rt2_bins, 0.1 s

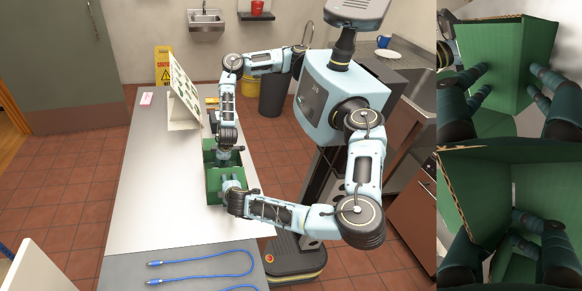R 411 -87 19, 5 -36 -93, 4 93 -36, 0, tips 19 -6 130, 19 9 129, -19 6 124, -19 -8 126. L 415 138 95, -1 -76 -64, 0 64 -76, 56, tips 19 35 131, 19 -36 131, -19 -36 131, -19 36 131. Base. Camera 548 727 834, -11 -74 -66, -99 13 2

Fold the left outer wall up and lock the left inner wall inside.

0 128 128 128 128 128 128 255 128 128 128 128 128 128 128 128 128 128 128 128 128 126 127 141 128 128 129 128 128 128 128 128 128 128 128 128 128 128 128 128 128 128
